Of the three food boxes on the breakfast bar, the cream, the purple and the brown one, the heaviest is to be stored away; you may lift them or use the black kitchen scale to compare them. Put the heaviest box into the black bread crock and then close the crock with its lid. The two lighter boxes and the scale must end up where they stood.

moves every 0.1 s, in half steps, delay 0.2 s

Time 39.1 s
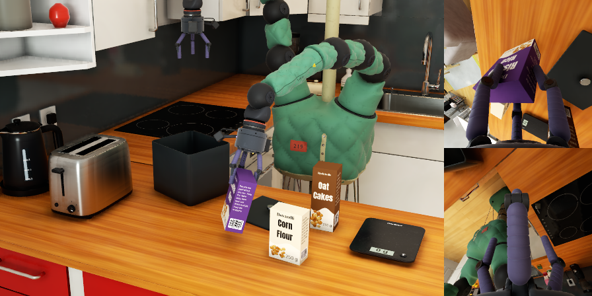C519 R478594789500600500410500543102e543513846 L518652629478592467482529594059e593576710

hold
L513468501498500499500
L524440499
L538404497497500497500
L551388498500500496500
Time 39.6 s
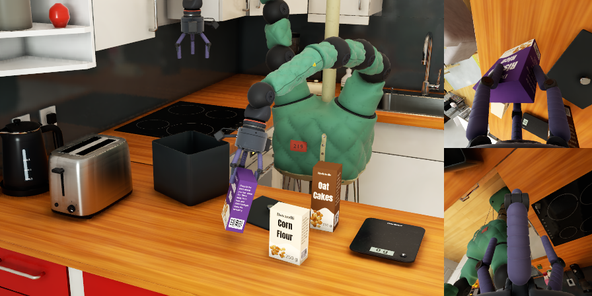C519 R478594789500600500410500543102e543513846 L519651629478592467482530594059e593576710

L563382494501500494500
L571384491501500494500
L584392486499500493500
L595406482499498493500
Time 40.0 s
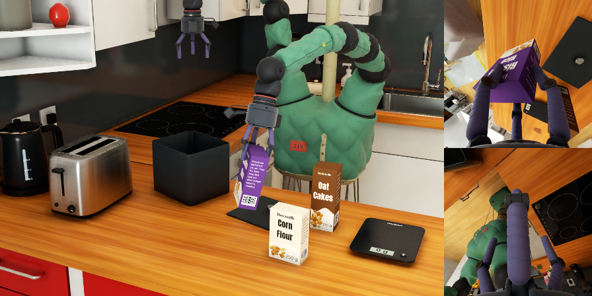C519 R478593789500600500410500543102e543513846 L530630628482593467483530594059e601561711

L610432477499498493500
L620462473501500492500
L624494470501500492500
L625518471501500494500
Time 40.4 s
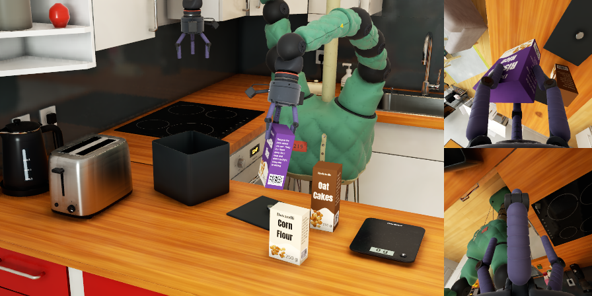C519 R478594789500600500410500543102e543513845 L545618624486593467483531594059e608554712

L624532474499500493500
L625536481499500493500
L627536489499500491500
L625536497
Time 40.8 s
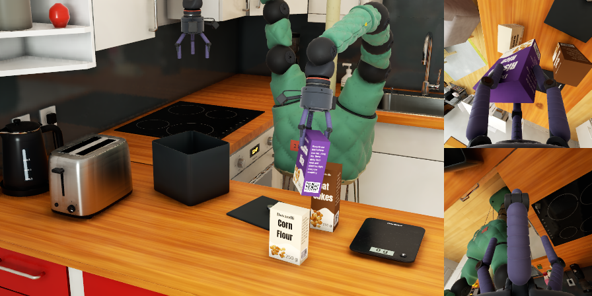C519 R478594789500600500410500543102e543513845 L569623618490594467485531594059e624549710

L627536504501498494500
L626536510499498491500
L624538516499498491500e560482502
L620544520499500491500
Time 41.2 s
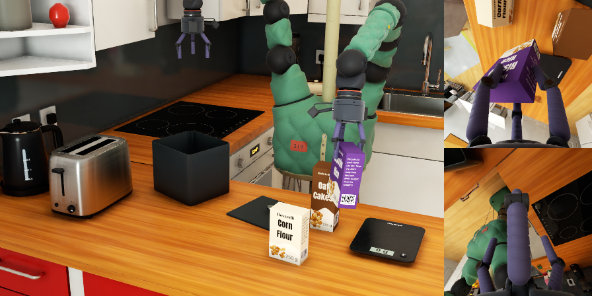C519 R478593789500600500410500543102e543513845 L592631618495594468486531594059e636545710

L611558521501500494500
L600572521501500492500
L578586516501500492500
L554592512501500494500
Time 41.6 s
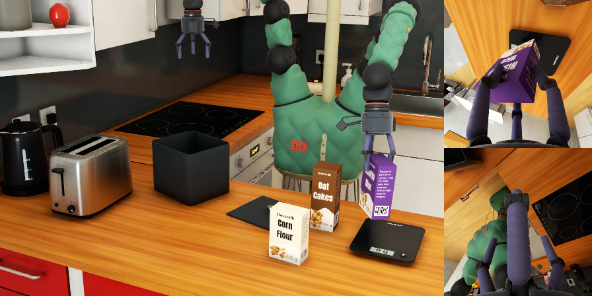C519 R478593789500600500410500543102e543513845 L610640620498595468488532594059e644543711

L529578508500500496500
L511558505500500496519
L503528503
hold
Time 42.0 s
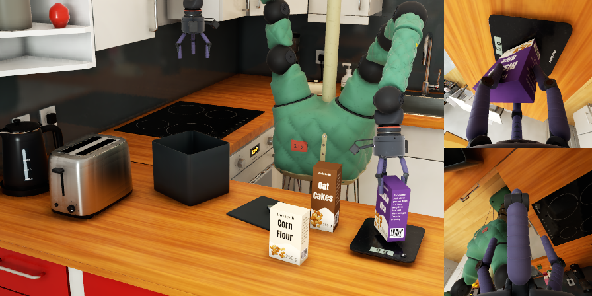C519 R479593789500600500410500543102e543513845 L619657622502595469489531594059e648550707

hold
hold
hold
hold
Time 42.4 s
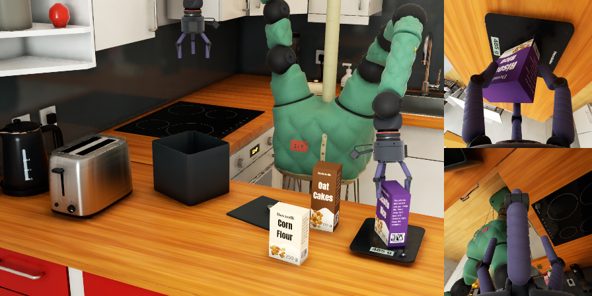C519 R478593789500600500410500543102e543513845 L619658622503595468489532594078e648551707

hold
hold
hold
hold
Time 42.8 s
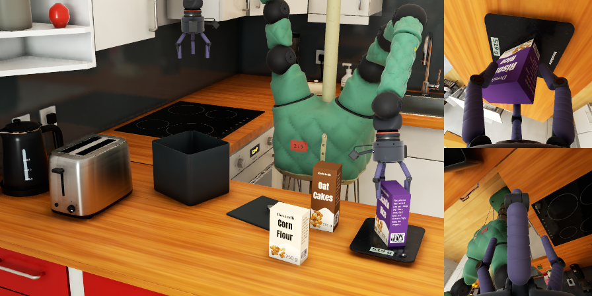C519 R478593789500600500410500543102e543513845 L619658622503595468489532594078e648551707

L499498502
hold
hold
hold
L502496501500500500491
L503496499502500501475
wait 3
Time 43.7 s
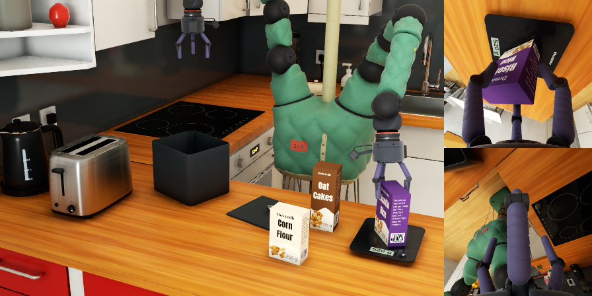C519 R478593789500600500410500543102e543513845 L619659621503595469489531594078e648551706

hold
hold
L501494503
L501480503
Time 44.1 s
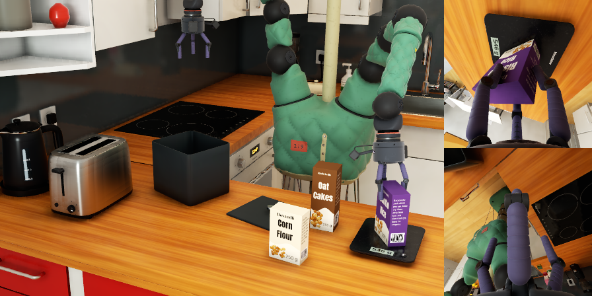C519 R478593789500600500410500543102e543513845 L619659621503595469489531595059e648551706

L501464503500500500490
L500452500
L500450500
L500464504
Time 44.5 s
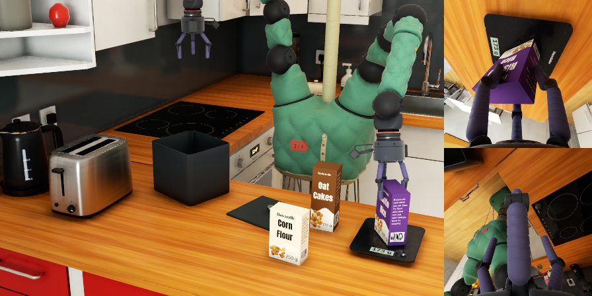C519 R478593789500600500410500543102e543513845 L619656621503595470489530595059e648549707

hold
hold
hold
hold
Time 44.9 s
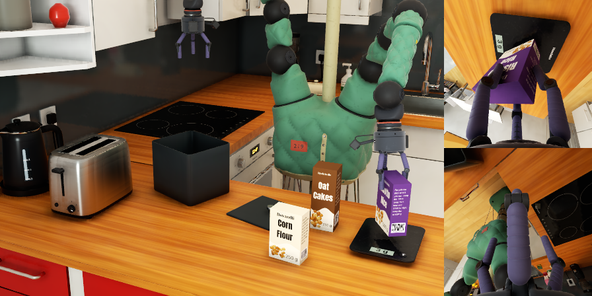C519 R478593789500600500410500543102e543513845 L619651621503595470489530595059e648547709

hold
L491468507497506501500
L479440515497514501500
L466406523498524499500
L457388530498530499500
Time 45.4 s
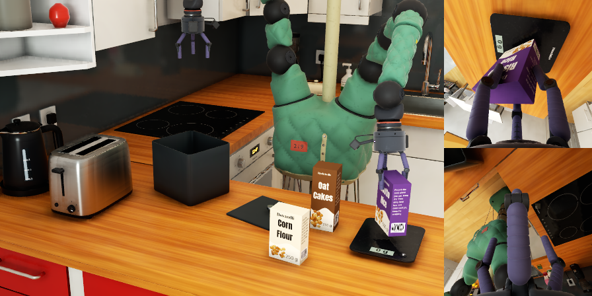C519 R478593789500600500410500543102e543513845 L619651622502595470490530595059e648547709

L451378534498534499500
L447378538497534501500
L443380541497534501500
L441384547497534501500
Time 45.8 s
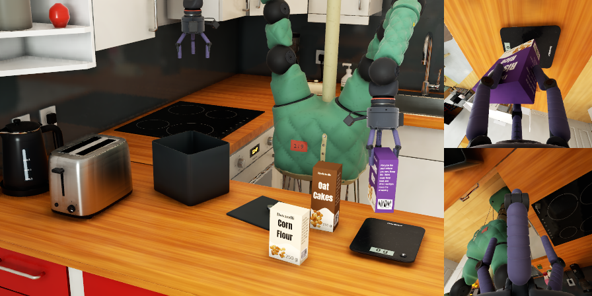C519 R478593789500600500410500543102e543513845 L611631627496595469509531595059e648535719

L435390551500534500500
L430398557500534500500
L424412567500534500500
L418426576497536501500
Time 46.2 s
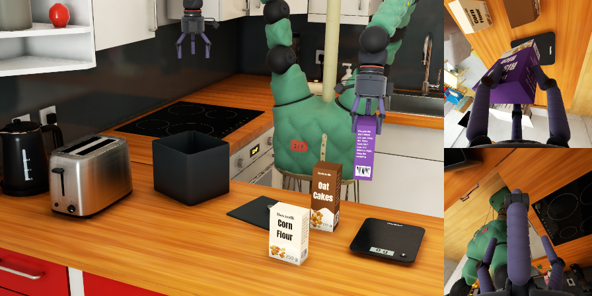C519 R478593789500600500410500543102e543513845 L600611635490595471528531591059e647528727

L411452586499536502500
L408474589499536502500
L403492589500534500500
L399500585500534500500
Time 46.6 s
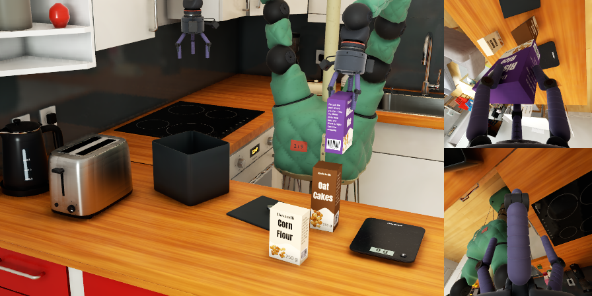C519 R478593789500600500410500543102e543513845 L584600648484595473547531582059e645523734

L394504581499534502500
L392504576499534502500
L391502573499534502500
L390502570499534502500
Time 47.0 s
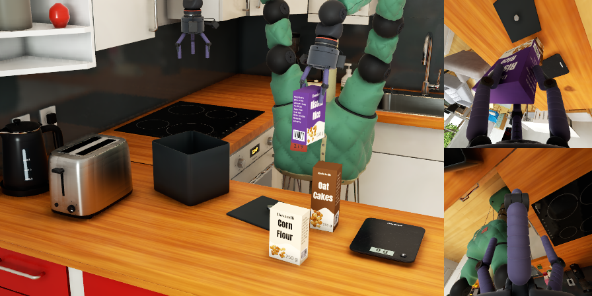C519 R478594789500600500410500543102e543513845 L566601663479595477564531570059e639521737

L389502568499534502500
L389502568499534502500
L388500565499534502500
L386502563499534502500
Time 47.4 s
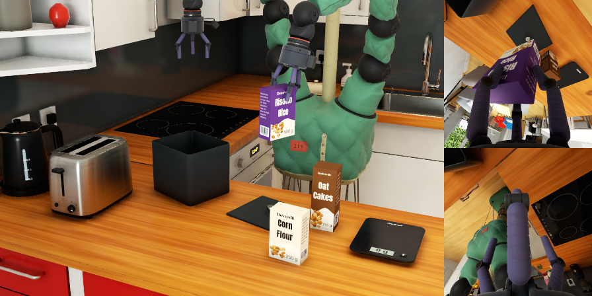C519 R478594789500600500410500543102e543513845 L545603676475595482577531555059e628523737

L387502561499536502500
L385504560499534502500
L385506560499534502500
L387512561499534502500
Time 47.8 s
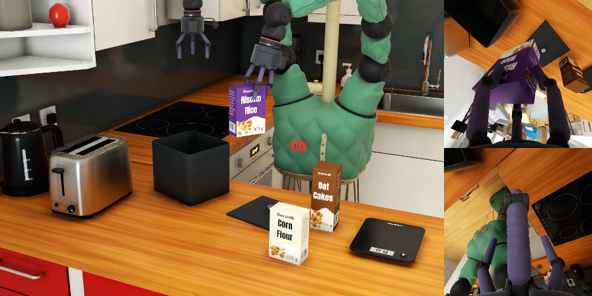C519 R478594789500600500410500543102e543513845 L527604686472595488587531540059e618526737

L390518560498534504500
L391526558498534504500
L396538556499534502500
L402552552499534502500
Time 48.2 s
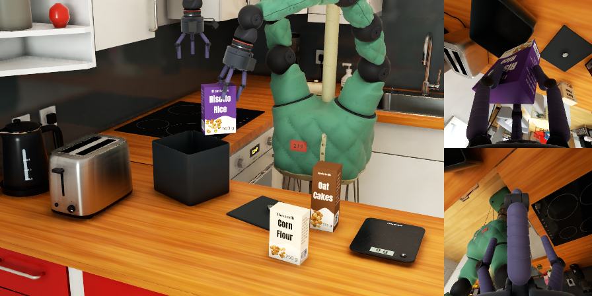C519 R478594789500600500410500543102e543513845 L503608698470595495593531518059e598535738

L416572545501534503500
L432590536501534503500
L459608524501526503500
L482618512498518504500
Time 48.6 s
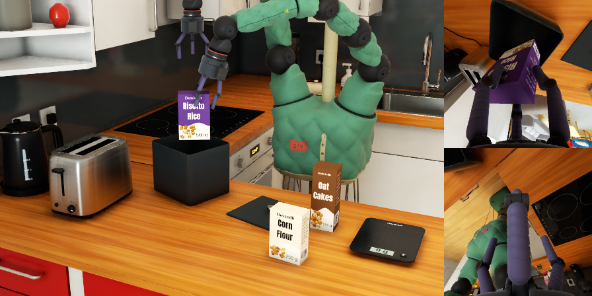C519 R478594789500600500410500543102e543513846 L485619707469595501595531497059e583547739

L499624502498510504500
L504624500499504502500
L507618499
L506606501e476550481
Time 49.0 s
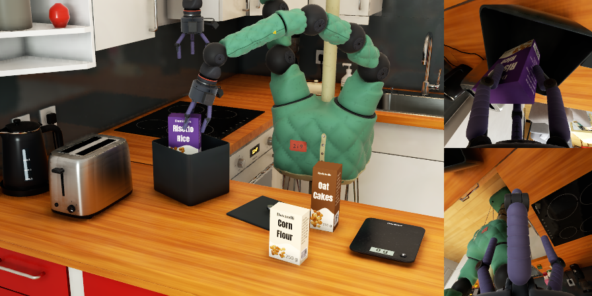C519 R478594789500600500410500543102e543513846 L481641709469595505594532486059e578557736

L504578500
L506552501501500503519
L504522500
hold
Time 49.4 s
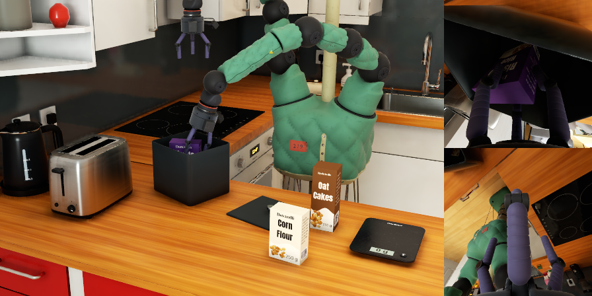C519 R478594789500600500410500543102e543513846 L481660709469595505594531486059e574565734

L504496502500500500500
L506498502
hold
hold
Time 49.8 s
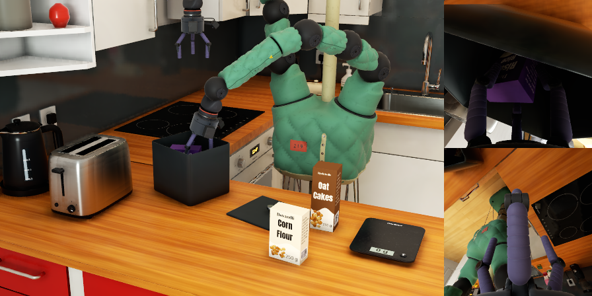C519 R478593789500600500410500543102e543513846 L481662709468595505594532486078e574565733

hold
hold
hold
hold
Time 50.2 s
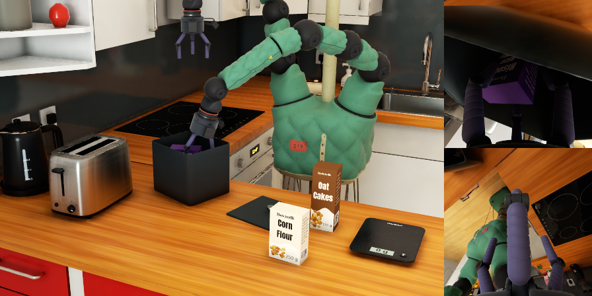C519 R478594789500600500410500543102e543513845 L481662709469595505594532486078e574565733

hold
L504496500
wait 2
L504470502
L504440502
L504404500
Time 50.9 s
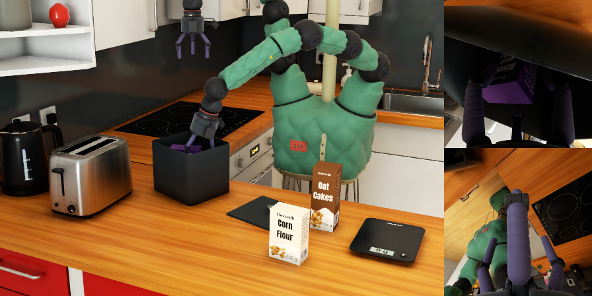C519 R478594789500600500410500543102e543513845 L481662709469595505594532486078e575565733

L508386497499500497472
L523386477496500494500
L537402453494500493500
L557442427494498493500
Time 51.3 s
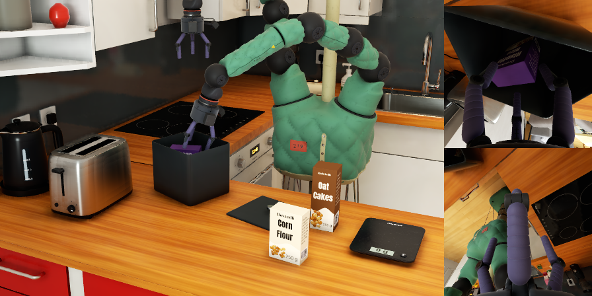C519 R478593789500600500410500543102e543513846 L482646708469595505594531486078e578556735

L571482410494498493500
L582514404495498491500
L587528409493500491500
L593534418493500491500
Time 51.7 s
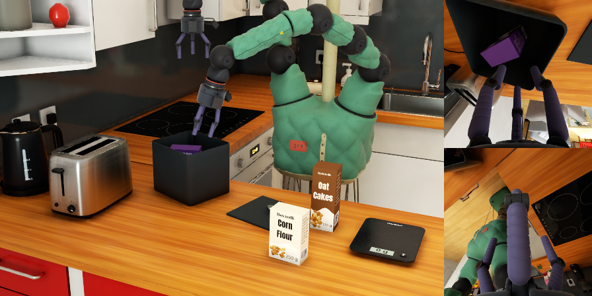C519 R478594789500600500410500543102e543513845 L492637695473596501595527486050e585553730

L600534427492500492500
L609536438492498492500
L614536446492498492500
L611544454493498491500
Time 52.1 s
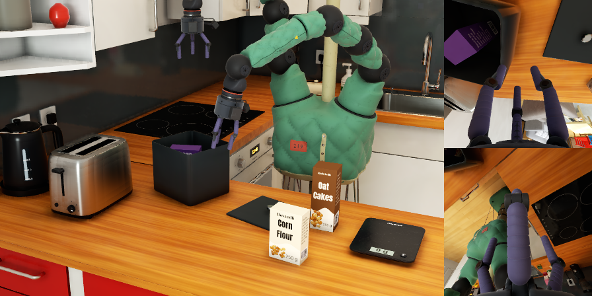C519 R478594789500600500410500543102e543513845 L508644680478598497597521485050e594552723

L607556458495500491500
L597570461495500491500
L588584461495500491500
L574594464492498492500
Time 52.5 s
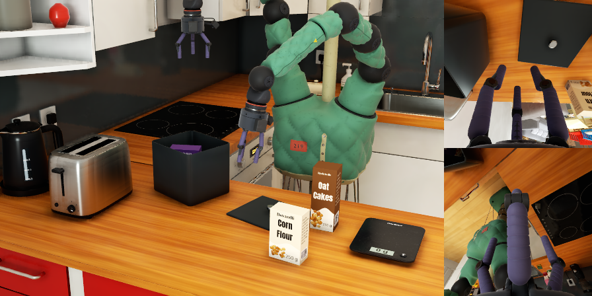C519 R478593789500600500410500543102e543513845 L527653671483598493598516485050e603551718

L564598466492498492500
L548584473494500493500
L535564480496500494500
L520536489
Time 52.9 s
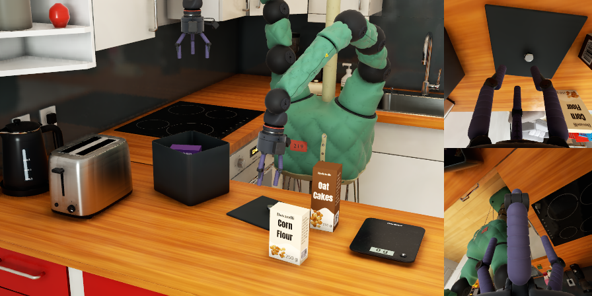C519 R478594789500600500410500543102e543513845 L539668665487599490598511485050e605557713

hold
hold
hold
hold
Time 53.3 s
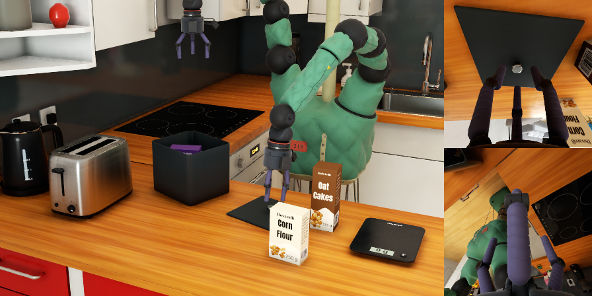C519 R478594789500600500410500543102e543513845 L543677662490599488599508485050e605562710

L500518500
L496538498
L496550498
L495544496497500501500
L499528497
